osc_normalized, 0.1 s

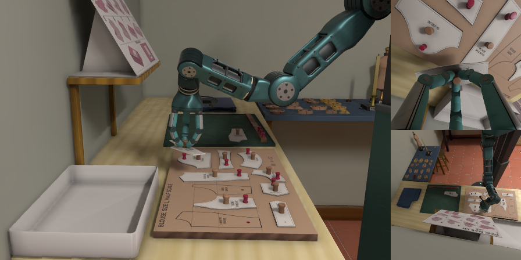R 293 466 106, -4 11 -99, -88 46 9, 8, tips 0 -12 152, 12 7 152, -10 6 152. Base. Camera -716 971 455, 85 -46 -27, -47 -88 0

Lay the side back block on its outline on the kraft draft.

[-0.140, -0.025, -0.010, -0.023, -0.014, 0.165, 1.00, 0.000, 0.000, 0.000, 0.000, 0.000, 0.000, 0.000, 0.000, 0.000, 0.000, 0.000, 0.000]
